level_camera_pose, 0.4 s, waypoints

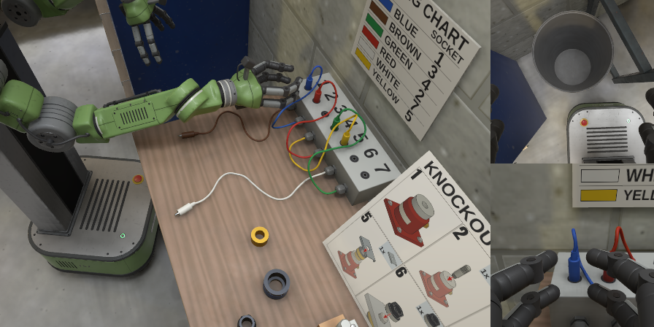R 121 673 687, 91 12 38, 39 -2 -92, 25, tips 18 -20 147, 18 21 147, -18 22 147, -18 -20 146. L -228 769 931, 34 94 -4, -14 1 -99, 126, tips 18 74 147, 18 -74 147, -18 -74 147, -18 74 147. Camera 777, 2 83 56, 100 -2 0
R530668422591512538539498408025t500500500i500500500m500500500r500500500 L443692483534594496486501401126t500500500i500500500m500500500r500500500

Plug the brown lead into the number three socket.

R510666413579555528534499406025m500498500r500499500 L443692483534594496485501401126
